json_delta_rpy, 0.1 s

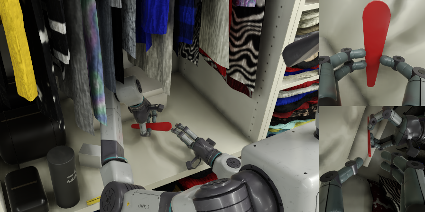R 616 48 73, 96 27 3, -15 44 89, 33, tips 0 -26 146, 12 25 147, -12 25 147. L 714 108 48, 11 -42 -90, -74 57 -36, 22, tips 0 22 129, 12 -18 130, -12 -16 130. Camera -199 585 910, 70 -39 -60, -46 -89 4

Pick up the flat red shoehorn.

{"right": {"position": {"x": 0.1, "y": 0.5, "z": 0.6}}, "left": {"grip": 0.06}}
